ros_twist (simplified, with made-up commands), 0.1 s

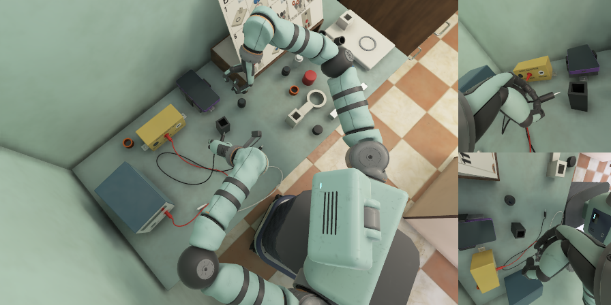R 608 -226 219, 59 58 -56, -75 13 -65, 12, tips 14 23 91, 14 57 92, 5 36 63. L 555 -80 108, 18 -34 -92, -95 -31 -8, 0, tips 15 -31 90, 16 -44 92, 5 -37 56. Base. Camera 413 134 940, 12 -24 -96, -87 -49 1

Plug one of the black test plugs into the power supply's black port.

right_twist: {linear: {x: 0.005, y: 0.001, z: -0.003}, angular: {x: 0.00, y: 0.00, z: 0.00}}
right_gripper: {position: 0.012}
right_thumb: {thumb_x: 0.000, thumb_y: 0.000, thumb_z: 0.000}
right_index: {index_x: 0.000, index_y: 0.000, index_z: 0.000}
right_middle: {middle_x: 0.000, middle_y: 0.000, middle_z: 0.000}
left_twist: {linear: {x: 0.000, y: 0.000, z: 0.000}, angular: {x: 0.00, y: 0.00, z: 0.00}}
left_gripper: {position: 0.000}
left_thumb: {thumb_x: 0.000, thumb_y: 0.000, thumb_z: 0.000}
left_index: {index_x: 0.000, index_y: 0.000, index_z: 0.000}
left_middle: {middle_x: 0.000, middle_y: 0.000, middle_z: 0.000}
cmd_vel: {linear: {x: -0.011, y: -0.014}, angular: {z: 0.07}}
